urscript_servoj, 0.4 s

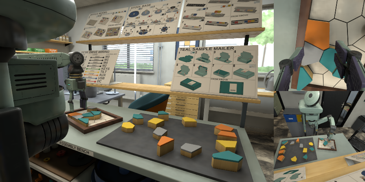R joints -97 111 74 114 64 95 -107, 564 237 81, 0 0 -100, 100 -7 0, 59. Torso joints 582. Base. Camera 11 -396 310, 87 45 -18, 46 -89 1
servoj([-1.6960, 1.9422, 1.2920, 1.9881, 1.1223, 1.6563, -1.8655])
rq_move(129)
set_torso([0.582])
set_base([0.000, 0.000, 0.0000])

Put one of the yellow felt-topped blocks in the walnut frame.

servoj([-1.5384, 1.9263, 1.2112, 2.1091, 1.0816, 1.6782, -2.0072])
rq_move(112)
